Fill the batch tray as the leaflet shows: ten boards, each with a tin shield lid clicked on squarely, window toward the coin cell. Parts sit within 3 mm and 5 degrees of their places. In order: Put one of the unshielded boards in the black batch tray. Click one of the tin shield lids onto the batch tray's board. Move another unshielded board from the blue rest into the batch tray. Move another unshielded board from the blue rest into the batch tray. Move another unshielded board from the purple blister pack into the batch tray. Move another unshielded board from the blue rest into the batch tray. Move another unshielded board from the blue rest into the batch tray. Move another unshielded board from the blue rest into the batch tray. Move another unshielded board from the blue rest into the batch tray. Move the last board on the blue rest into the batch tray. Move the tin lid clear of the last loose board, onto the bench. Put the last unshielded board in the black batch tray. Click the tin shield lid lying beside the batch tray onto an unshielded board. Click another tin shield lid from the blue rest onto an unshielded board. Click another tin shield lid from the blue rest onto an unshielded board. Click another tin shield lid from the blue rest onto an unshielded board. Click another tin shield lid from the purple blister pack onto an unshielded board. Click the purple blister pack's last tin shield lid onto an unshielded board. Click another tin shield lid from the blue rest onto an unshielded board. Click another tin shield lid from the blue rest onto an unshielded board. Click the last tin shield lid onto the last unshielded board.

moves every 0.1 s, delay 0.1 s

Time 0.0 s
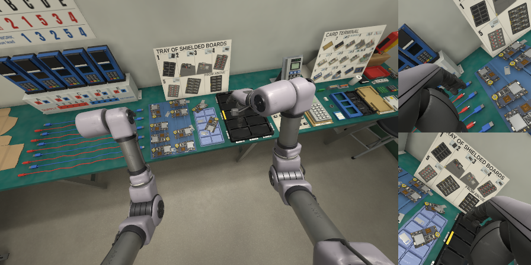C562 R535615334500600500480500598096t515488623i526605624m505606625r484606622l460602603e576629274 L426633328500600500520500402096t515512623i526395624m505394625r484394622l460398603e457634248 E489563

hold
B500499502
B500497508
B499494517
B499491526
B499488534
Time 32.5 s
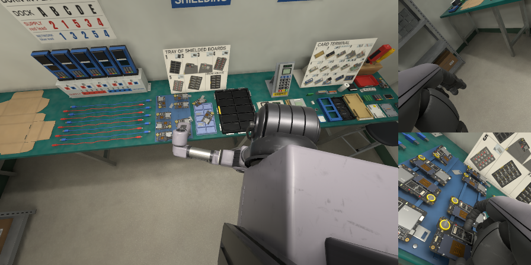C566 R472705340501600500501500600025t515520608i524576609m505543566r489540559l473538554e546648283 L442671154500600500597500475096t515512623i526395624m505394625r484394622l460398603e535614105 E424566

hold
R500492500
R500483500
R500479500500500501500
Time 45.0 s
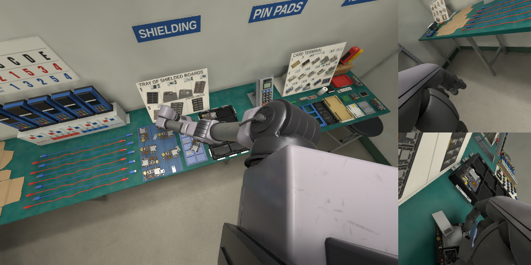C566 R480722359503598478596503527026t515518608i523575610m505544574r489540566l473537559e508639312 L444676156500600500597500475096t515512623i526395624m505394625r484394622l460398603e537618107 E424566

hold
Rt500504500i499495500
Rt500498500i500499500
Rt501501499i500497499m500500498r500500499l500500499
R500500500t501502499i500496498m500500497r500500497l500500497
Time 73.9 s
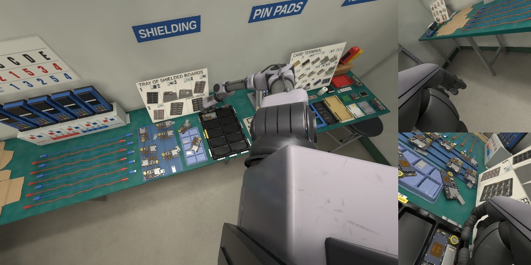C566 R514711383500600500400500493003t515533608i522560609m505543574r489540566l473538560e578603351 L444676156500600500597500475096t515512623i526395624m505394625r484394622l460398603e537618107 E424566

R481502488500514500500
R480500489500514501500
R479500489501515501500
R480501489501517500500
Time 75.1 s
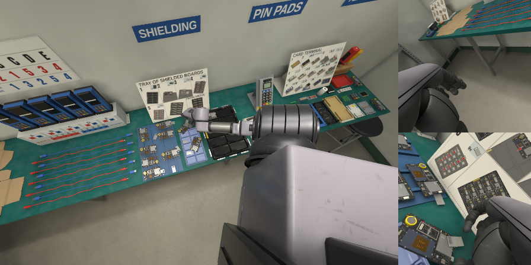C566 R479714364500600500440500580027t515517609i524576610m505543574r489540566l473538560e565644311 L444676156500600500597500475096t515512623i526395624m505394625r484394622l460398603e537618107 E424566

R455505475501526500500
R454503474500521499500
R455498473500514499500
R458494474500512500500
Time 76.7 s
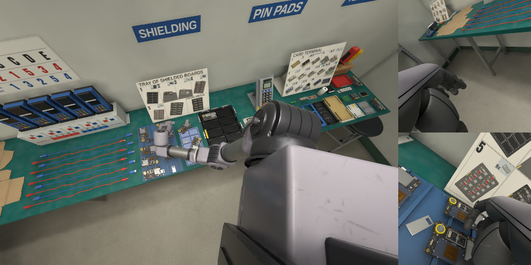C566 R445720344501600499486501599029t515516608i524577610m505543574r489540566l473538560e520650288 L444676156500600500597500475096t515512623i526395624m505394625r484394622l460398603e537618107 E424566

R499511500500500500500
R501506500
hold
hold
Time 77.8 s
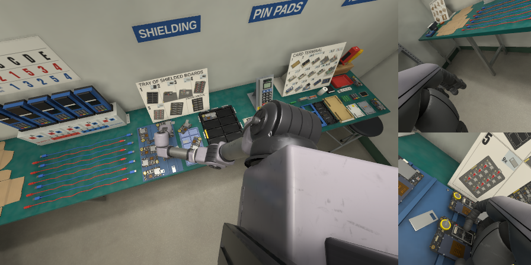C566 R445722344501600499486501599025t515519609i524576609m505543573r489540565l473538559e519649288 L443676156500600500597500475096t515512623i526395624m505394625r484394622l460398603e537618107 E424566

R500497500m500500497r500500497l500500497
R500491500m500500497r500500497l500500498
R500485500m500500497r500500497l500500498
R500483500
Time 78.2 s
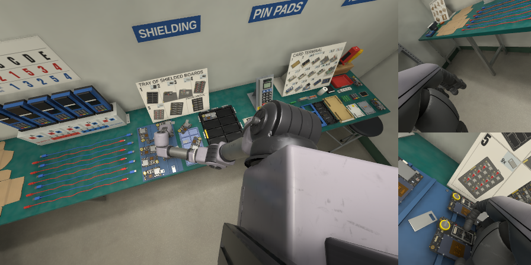C566 R445720344501600499486501599025t515519609i524576610m505543569r489540561l473538556e520650288 L444676156500600500597500475096t515512623i526395624m505394625r484394622l460398603e537618107 E424566

R500489500m500500497r500501497l500500498
hold
hold
Rm500501498r500501499l500501499
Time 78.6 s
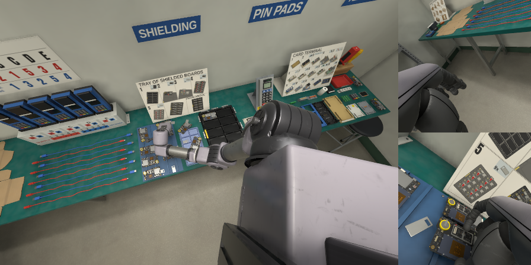C566 R445716344501600499486501599025t515520609i524576610m505543566r488541558l473538554e521650288 L443676156500600500597500475096t515512623i526395624m505394625r484394622l460398603e537618107 E424566

R501499500
R508497501
R518495501
R532496502500500501500
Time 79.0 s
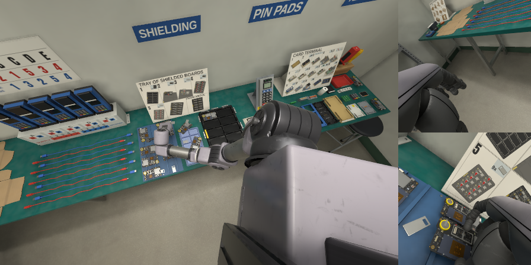C566 R448715344501600499486501599026t515520609i524576610m505545564r488542557l473539553e525651288 L443676156500600500597500475096t515512623i526395624m505394625r484394622l460398603e537618107 E424566

R543497503
R549498503500500501500
R551498503
R551499503500500501500
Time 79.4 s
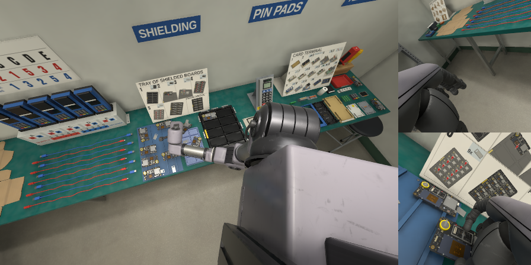C566 R468714345499600500486500599026t515520609i524576610m505545564r488542557l473539553e546653288 L443676156500600500597500475096t515512623i526395624m505394625r484394622l460398603e536618107 E424566

R552500504
R552501504500500501500
R552501503
R551502503500500501500
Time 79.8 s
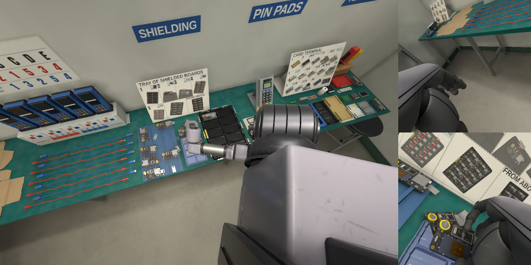C566 R491714347497600500486500599026t515520609i524576610m505545564r488542557l473539553e569648291 L444676156500600500597500475096t515512623i526395624m505394625r484394622l460398603e536618107 E424566

R550502504
R551503504499500501500
R551504503
R549505503500500501500
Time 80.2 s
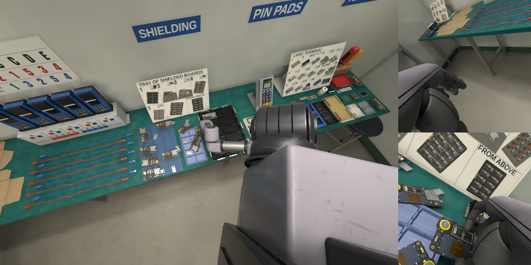C566 R513715348496600499486500599026t515520609i524576610m505545564r488542557l473539553e590637296 L444676156500600500597500475096t515512623i526395624m505394625r484394622l460398603e536618107 E424566

R545506503
R535507502
R523508502
R511505501
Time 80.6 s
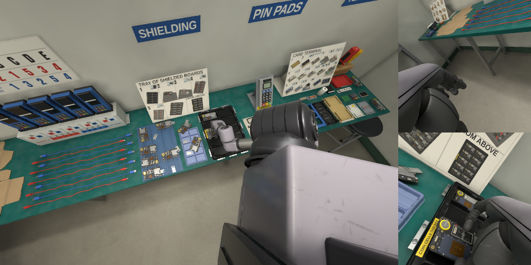C566 R528718349495600499486500599026t515520609i524576610m505545564r488542557l473539553e600629300 L444676156500600500597500475096t515512623i526395624m505394625r484394622l460398603e536618107 E424566

R503502500
R500500500
hold
R500501500
R500505499500500501500
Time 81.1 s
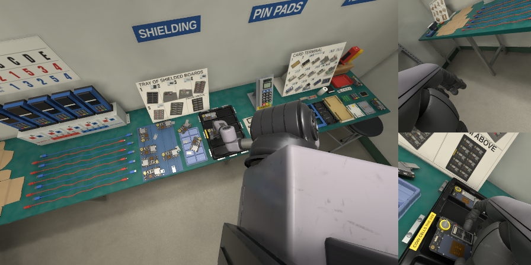C566 R529719349495600499486500599026t515520609i524576610m505545564r488542557l473539553e600628300 L444676156500600500597500475096t515512623i526395624m505394625r484394622l460398603e537618107 E424566

R500510499
R500511499
R500509499t501503500i500496499l500501499
R500505500t500501500i500499500l500501500
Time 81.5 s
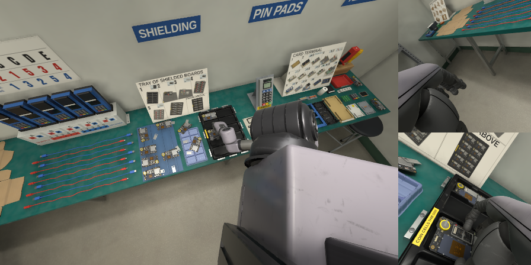C566 R529723348494600499486500599026t515520609i524576610m505545564r488542557l473539553e598630298 L443676156500600500597500475096t515512623i526395624m505394625r484394622l460398603e537618107 E424566

Rt500499500i500501500l500499500
Rl500499501
Rt500498500i500502500
Ri500502501
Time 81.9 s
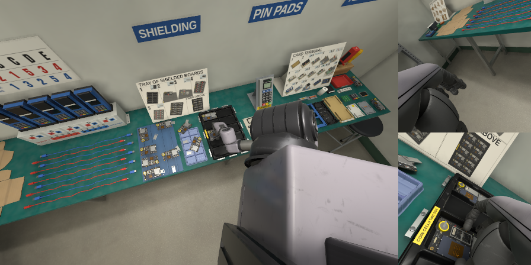C566 R529723349494600499486500599027t515519608i524578610m505545564r488542557l473539553e598630298 L444676156500600500597500475096t515512623i526395624m505394625r484394622l460398603e537618107 E424566

Rt500497501
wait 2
R497492500t500497501
R490484500t501498501i500499499
R473483503m500500502r500499502l500500501
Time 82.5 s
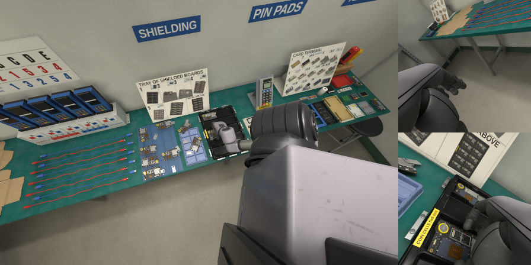C566 R527720349494600499486500599030t515516609i524578611m505545564r488542557l473539553e599630299 L444676156500600500597500475096t515512623i526395624m505394625r484394622l460398603e537618107 E424566

R456488505500500499500m500499505r500499505l500499503
R446492506m500499507r500499505l500499505
R445494506501500498500t500500499m500500506r500499505
R446495506m500500504r500499504l500500503
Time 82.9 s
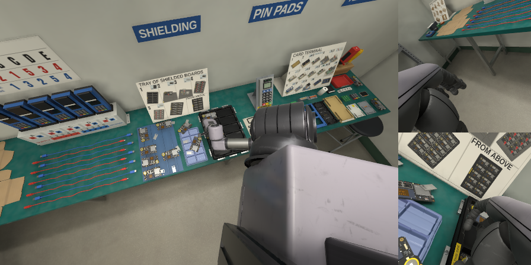C566 R506716351496600500486500599029t516516609i524577610m505543571r489541563l473538558e584641298 L444676156500600500597500475096t515512623i526395624m505394625r484394622l460398603e537618107 E424566

R445496506500499499500m500500503
R444497506500499499500
R444498506
R445499506500500499500
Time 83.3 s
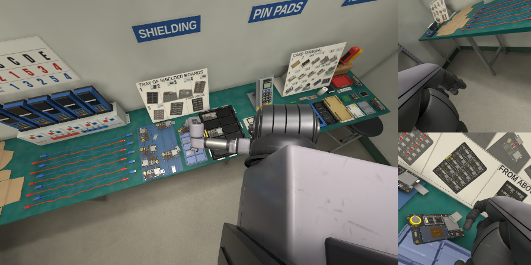C566 R483714354497600500485500599029t516516608i524577610m505543574r489540566l473538559e561649297 L443676156500600500597500475096t515512623i526395624m505394625r484394622l460398603e537618107 E424566

R444499506
R445499506501499499500
R446500506501499499500
R446501506500499499500
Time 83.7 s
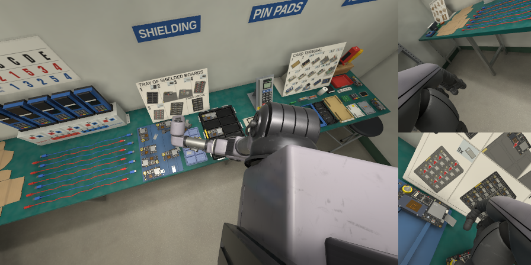C566 R459714357499600500484500599029t516516608i524577610m505543574r489540566l473538559e536651297 L444676156500600500597500475096t515512623i526395624m505394625r484394622l460398603e537618107 E424566

R448502506500500499500
R460504504
R473505503
R488504501
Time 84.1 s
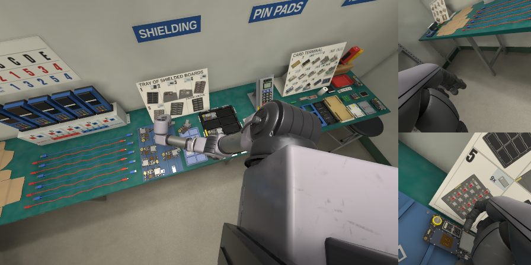C566 R441716359500600500484500599029t516516608i524577610m505543574r489540566l473538559e515647298 L443676156500600500597500475096t515512623i526395624m505394625r484394622l460398603e537618107 E424566

hold
R500500500
hold
R500501500500499500500
R504507498
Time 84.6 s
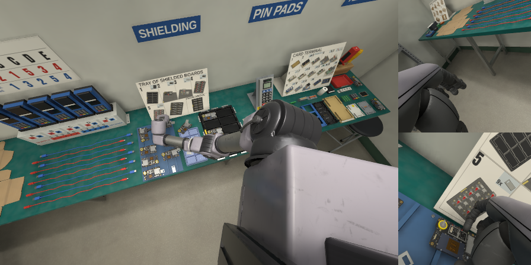C566 R440716359500600500484500599029t516516608i524577610m505543574r489540566l473538559e514646298 L443676156500600500597500475096t515512623i526395624m505394625r484394622l460398603e537618107 E424566

R507513496
R506515496
R502512497
R501506495
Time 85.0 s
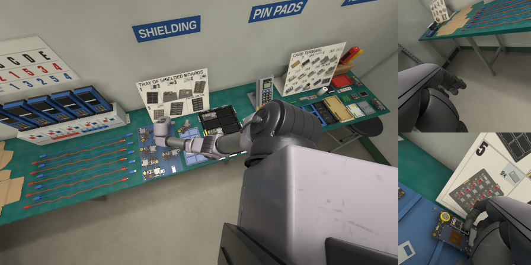C566 R442721358500600500483500599029t516516608i524577610m505543574r489540566l473538559e515646297 L444676156500600500597500475096t515512623i526395624m505394625r484394622l460398603e537618107 E424566

R501502492
R502501489
R502499490
R499493497i500499500
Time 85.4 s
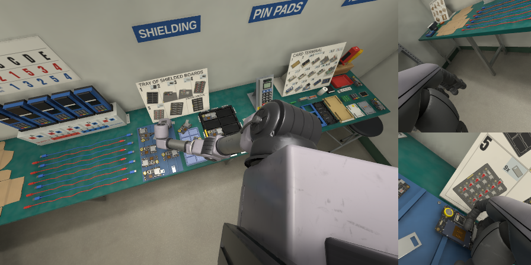C566 R442722355500600500483500599030t516516608i524578610m505543574r489540566l473538559e516647295 L443676156500600500597500475096t515512623i526395624m505394625r484394622l460398603e537618107 E424566

R497487506
R494486514
R493489515
R495493510
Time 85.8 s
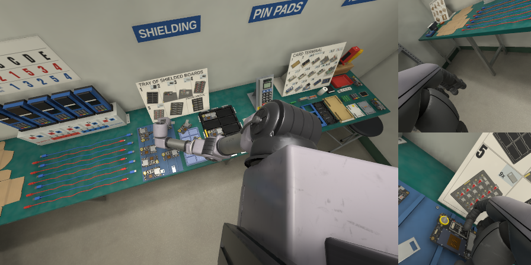C566 R441717357500600500483500599029t516516608i524577610m505543574r489540566l473538559e515646298 L444676156500600500597500475096t515512623i526395624m505394625r484394622l460398603e537618107 E424566

hold
hold
hold
R500508500500501500500
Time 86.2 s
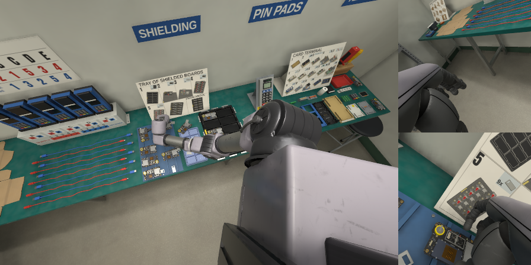C566 R440716359500600500483500599029t516516608i524577610m505543574r489540566l473538559e514646298 L444676156500600500597500475096t515512623i526395624m505394625r484394622l460398603e537618107 E424566

R500516500500502500500
R500516499500502500500
R499512499
R500506500
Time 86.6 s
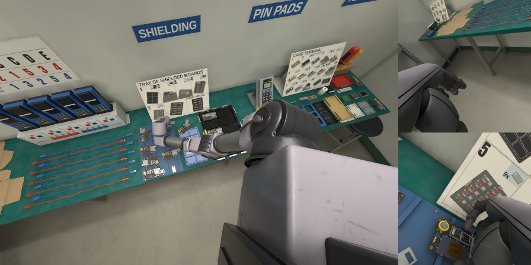C566 R440722359501600500485500599029t516516608i524577610m505543574r489540566l473538559e511645298 L443676156500600500597500475096t515512623i526395624m505394625r484394622l460398603e537618107 E424566

hold
hold
Rt500501500
Rt500504500
hold
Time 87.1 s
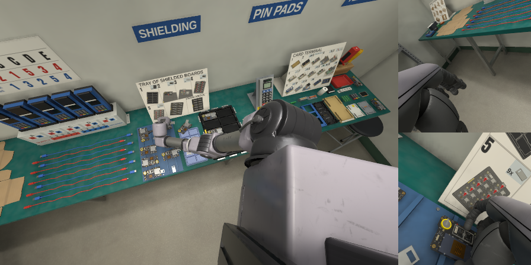C566 R440723359500600500485500599029t516516608i524577609m505543574r489540566l473538559e511645298 L443676156500600500597500475096t515512623i526395624m505394625r484394622l460398603e537618107 E424566

Rt500505500
Rt500504500
Rt500501500i500498500
Rt500503499i500495499m500500497r500501498l500500498
Rr500500497
Rt500504499m500500497r500500497l500500497
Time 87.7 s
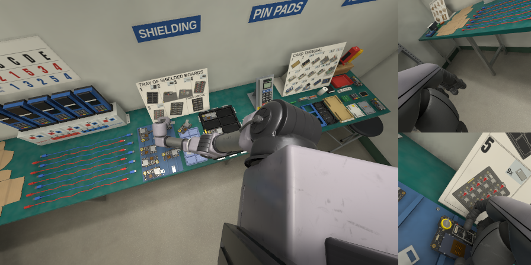C566 R440723359500600500485500599025t516519608i524576609m505544573r489540564l473538558e511645298 L443676156500600500597500475096t515512623i526395624m505394625r484394622l460398603e537618107 E424566

R500496500m500500497r500500497
R500491500m500500497r500500497l500500498
R500486500m500500497r500500497l500500498
R500484500
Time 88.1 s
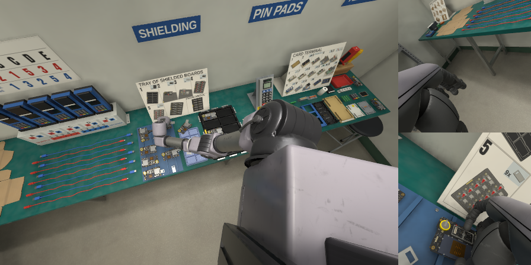C566 R440720359500600500485500599025t515520608i524576609m505544569r489540560l473538555e513646298 L444676156500600500597500475096t515512623i526395624m505394625r484394622l460398603e537618107 E424566

R500489500m500500497r500501498l500501498
hold
hold
Rm500501499r500501499l500501499
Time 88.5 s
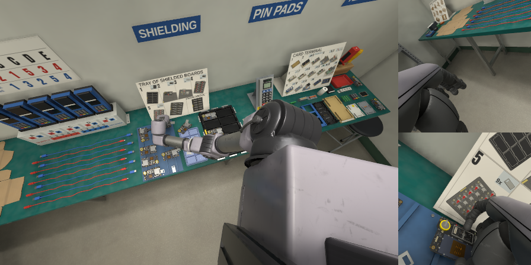C566 R440716359500600500485500599025t515520608i524576609m505544565r488541558l473539553e514646298 L443676156500600500597500475096t515512623i526395624m505394625r484394622l460398603e537618107 E424566

R501499500
R509497501
R520496503
R535496505500501501500
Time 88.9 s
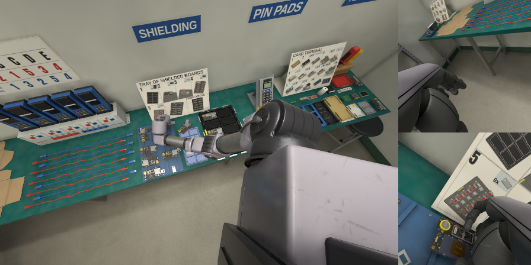C566 R444715360500600500485500599026t515520608i524576609m505545565r488542557l472539552e519648298 L443676156500600500597500475096t515512623i526395624m505394625r484394622l460398603e537618107 E424566

R545497506
R553498507
R554498507499500501500
R554499507
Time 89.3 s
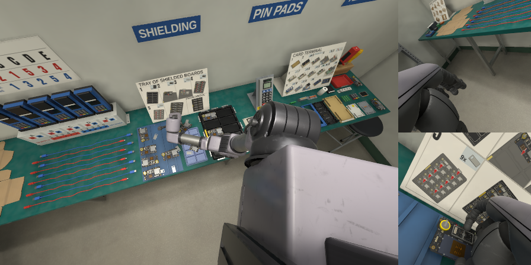C566 R465714362499600500486500599026t515520608i524576609m505545565r488542557l472539552e541650301 L443676156500600500597500475096t515512623i526395624m505394625r484394622l460398603e536618107 E424566

R553500507500500501500
R553500507500500501500
R554500507500500501500
R553500507500500501500
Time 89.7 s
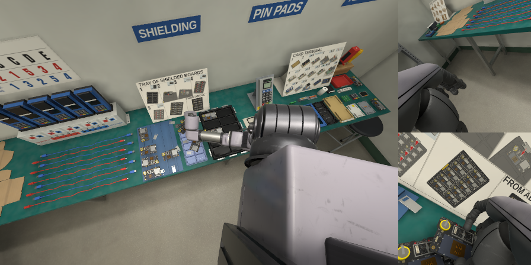C566 R488714365497600500486500599026t515520608i524576609m505545565r488542557l472539552e566646306 L443676156500600500597500475096t515512623i526395624m505394625r484394622l460398603e536618107 E424566

R553501507499500501500
R553501507499500501500
R555502508500500501500
R553502507500500501500
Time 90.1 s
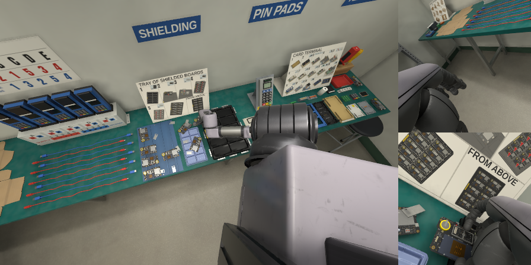C566 R512714368495600499486500599026t515520608i524576609m505545565r488542557l472539552e587633314 L444676156500600500597500475096t515512623i526395624m505394625r484394622l460398603e537618107 E424566

R553502507
R552502507500500501500
R555504507500501501500
R553505507499501502500
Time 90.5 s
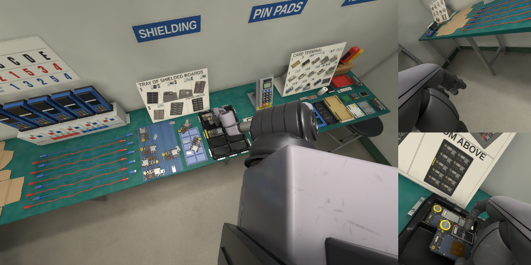C566 R535715370494600499487500599026t515520608i524576609m505545565r488542557l472539552e600617321 L444676156500600500597500475096t515512623i526395624m505394625r484394622l460398603e537618107 E424566

R549506507
R537506505
R526507503
R513505501
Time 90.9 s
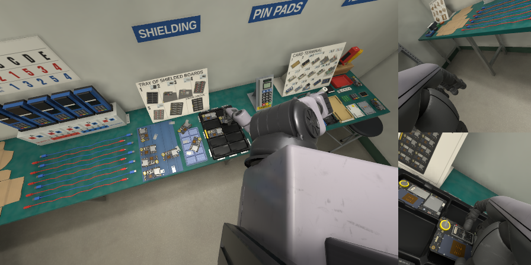C566 R551718372492600499487500599026t515520608i524576609m505545565r488542557l472539552e605609323 L444676156500600500597500475096t515512623i526395624m505394625r484394622l460398603e537618107 E424566

hold
hold
hold
hold
R499506500501500500500t502504500
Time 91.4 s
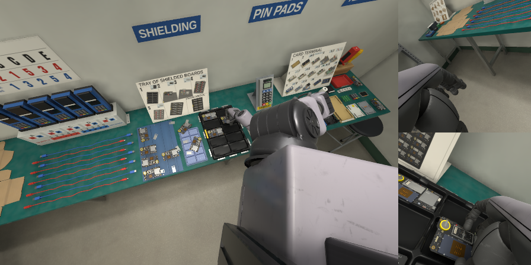C566 R552719372492600499487500599026t515520608i524576609m505545565r488542557l472539552e605609323 L444676156500600500597500475096t515512623i526395624m505394625r484394622l460398603e537618107 E424566

R499511500501499500500
R499512499
R500509500t501503499
Rt500501501i500499500
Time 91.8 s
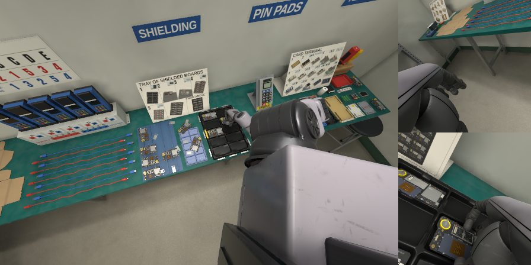C566 R552722372492600499486500599026t517519607i524576610m505545565r488542557l472539552e604613320 L444676156500600500597500475096t515512623i526395624m505394625r484394622l460398603e537618107 E424566

Rt499500501i500501500
hold
Rt499499501i500502501
Rt499498502i500502502
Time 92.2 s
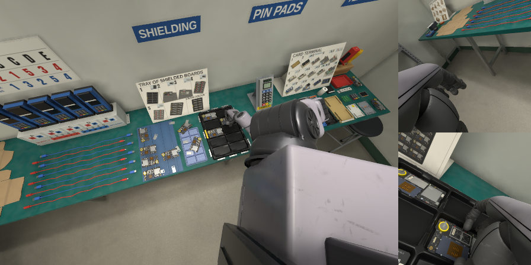C566 R552722372492600498486501599028t517518607i524578611m505545565r488542557l472539552e604613320 L444676156500600500597500475096t515512623i526395624m505394625r484394622l460398603e537618107 E424566

Ri500501501
Rt499498502i500499499
Rt499498502
R500503499
R498496498t499498503
R495488495502498500500
R484485487502492500500t500499501m500500501r500500501l500500501
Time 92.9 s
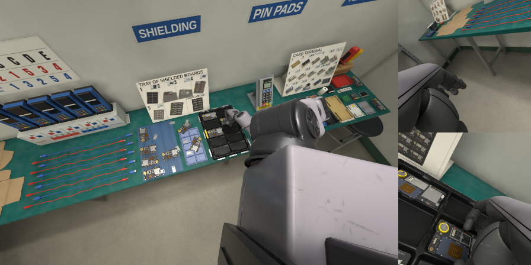C566 R551720372492600499485500599029t516516610i524577610m505545565r488542557l472539552e605611321 L443676156500600500597500475096t515512623i526395624m505394625r484394622l460398603e537618107 E424566

R473487479502486499500t500500499m500499505r500499505l500499504
R466492474501484499500m500499507r500499505l500499505
R464494472501483499500m500500506r500499505l500499504
R464496473501482499500m500500504r500499504l500499503
